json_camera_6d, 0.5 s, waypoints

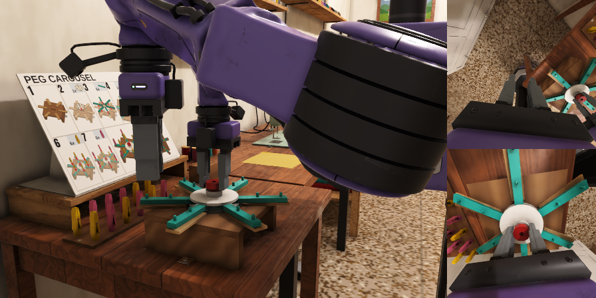R -19 66 776, 0 98 20, 92 8 -38, 32. L -97 24 511, 0 98 21, -2 -21 98, 28. Base. Camera 346, -1 -98 -21
{"right": {"position": [-0.019, 0.066, 0.776], "rotation": [0.392, -0.186, 0.901, 0.920, 0.079, -0.384], "gripper": 0.032}, "left": {"position": [-0.097, 0.024, 0.511], "rotation": [-1.000, 0.009, -0.021, -0.022, -0.206, 0.978], "gripper": 0.028}, "base": [0.000, 0.000, 0.000]}

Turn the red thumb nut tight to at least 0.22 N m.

{"right": {"position": [-0.019, 0.067, 0.777], "rotation": [0.999, 0.006, -0.042, -0.042, 0.208, -0.977], "gripper": 0.001}, "left": {"position": [-0.098, 0.024, 0.512], "rotation": [-1.000, 0.009, -0.021, -0.022, -0.206, 0.978], "gripper": 0.028}, "base": [0.000, 0.000, 0.000]}
